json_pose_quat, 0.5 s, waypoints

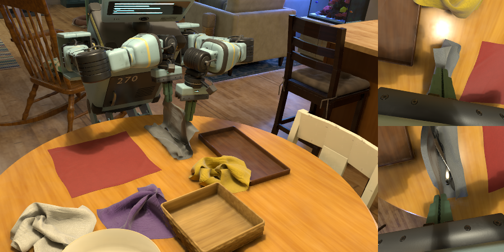R 361 18 134, 18 1 -98, -1 -100 -1, 2. L 531 10 132, 0 -10 -99, -1 -99 10, 1. Base. Camera 1532 -611 717, -75 47 -47, 51 86 5
{"right": {"position": [0.361, 0.018, 0.134], "rotation": [0.004, -0.996, 0.003, -0.092], "gripper": 0.002}, "left": {"position": [0.531, 0.010, 0.132], "rotation": [0.051, 0.999, -0.004, 0.002], "gripper": 0.001}, "base": [0.000, 0.000, 0.000]}

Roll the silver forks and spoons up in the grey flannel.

{"right": {"position": [0.362, 0.003, 0.134], "rotation": [0.001, -0.996, 0.003, -0.090], "gripper": 0.003}, "left": {"position": [0.530, -0.003, 0.132], "rotation": [0.028, 1.000, -0.004, 0.001], "gripper": 0.000}}
